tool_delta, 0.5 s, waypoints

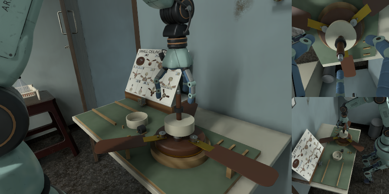R 90 208 567, -1 100 0, 100 1 -4, 109, tips 0 -63 147, 54 31 147, -54 31 147. Base. Camera 1198, -3 35 94, 100 8 0

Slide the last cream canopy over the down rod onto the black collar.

R522461467500500501502t500499500i501501500m499500500 B500500500
